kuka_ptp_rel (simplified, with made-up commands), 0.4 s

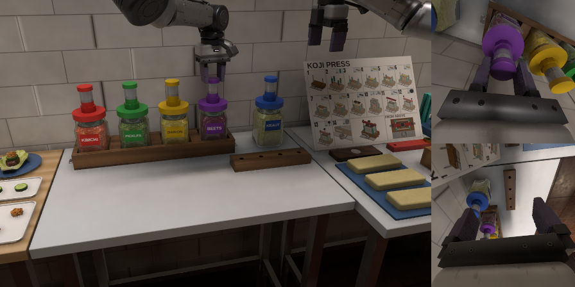R joints -27 -1 -38 137 -19 -115 -53, 160 -61 349, -1 1 -100, -98 17 1, 94. L joints 25 41 -67 107 39 -81 55, 353 195 240, 0 0 -100, 9 100 0, 42. Torso joints 699. Base. Camera -560 677 515, 79 -43 -44, -47 -88 0

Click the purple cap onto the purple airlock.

R: PTP_REL {A1 -0.02, A2 0.02, A3 0.02, A4 -0.08, A5 0.03, A6 0.11, A7 0.02}
L: PTP_REL {A1 -0.03, A2 0.10, A3 0.02, A4 0.17, A5 -0.03, A6 0.07, A7 0.01}
L: GRIP(54.6)
